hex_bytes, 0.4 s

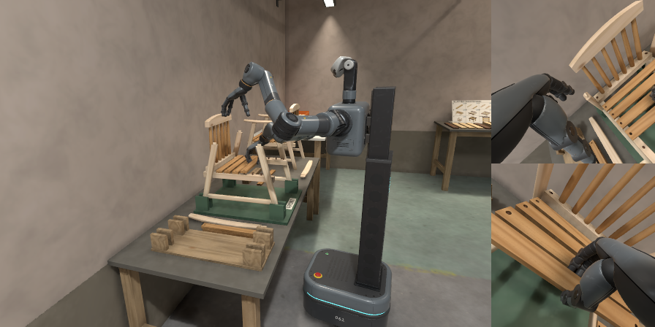R 29 461 1653, -3 100 0, -95 -3 32, 31, tips 16 21 123, 26 69 125, 6 69 124, -15 69 121. L -47 154 1448, 0 100 0, 89 0 -46, 96, tips 17 13 122, 29 -106 123, 6 -107 125, -18 -107 121. Base. Camera 703, -1 27 96, 100 4 0

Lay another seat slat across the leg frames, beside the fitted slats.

8008008008008008009EB7F977281280185D80A80084880B7FF839802800800800800800800000800800800800800800800800800800800800800800800
